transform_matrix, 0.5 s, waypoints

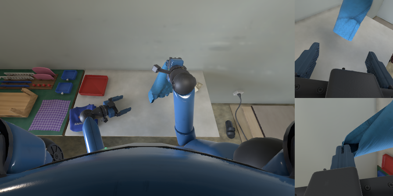R 528 -107 517, 88 7 -47, -48 6 -88, 2. L 421 144 274, 53 -76 -37, -82 -57 0, 92. Base. Camera 94 0 964, 47 0 -88, 1 -100 0
right matrix: 0.035 -0.477 0.878 0.528 -0.996 0.056 0.069 -0.107 -0.082 -0.877 -0.473 0.517; gripper: 0.002
left matrix: 0.210 -0.825 0.525 0.421 -0.308 -0.566 -0.765 0.144 0.928 -0.001 -0.373 0.274; gripper: 0.092
base: 0.000 0.000 0.000

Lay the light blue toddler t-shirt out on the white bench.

right matrix: 0.034 -0.476 0.879 0.528 -0.996 0.057 0.069 -0.107 -0.083 -0.878 -0.472 0.517
left matrix: 0.318 -0.765 0.559 0.414 -0.364 -0.644 -0.673 0.092 0.875 0.010 -0.484 0.235; gripper: 0.088
